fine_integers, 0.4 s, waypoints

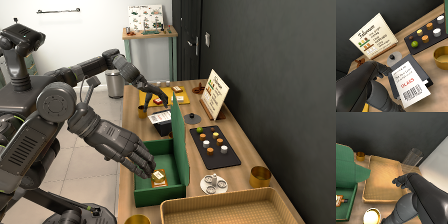R 475 -409 314, 7 23 -97, 96 -28 0, 96, tips 15 -12 123, 21 106 124, 4 106 125, -13 107 122, -28 104 102. L 509 190 119, 0 0 -100, -93 -37 0, 94, tips 15 8 124, 21 -101 126, 4 -101 126, -13 -102 122, -27 -97 106. Base. Camera 577 -878 731, -1 86 -51, 100 -1 -3
47452,-40862,31360,-23900,-17882,-2897,9600,1495,-1204,12306,2111,10564,12424,396,10632,12533,-1254,10668,12163,-2814,10436,10223,50929,18951,11867,25959,-17691,18,9427,1522,790,12433,2142,-10129,12572,383,-10145,12583,-1266,-10175,12151,-2747,-9743,10585,0,0,0

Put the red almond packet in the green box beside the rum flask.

47418,-40813,31443,-23907,-17888,-2899,9600,1492,-1200,12307,2113,10562,12425,393,10631,12533,-1256,10666,12164,-2815,10434,10224,51804,33782,9085,27136,-15760,-134,9422,1534,831,12442,2134,-10099,12571,389,-10094,12576,-1259,-10166,12175,-2820,-10073,10400,-4,-1,0
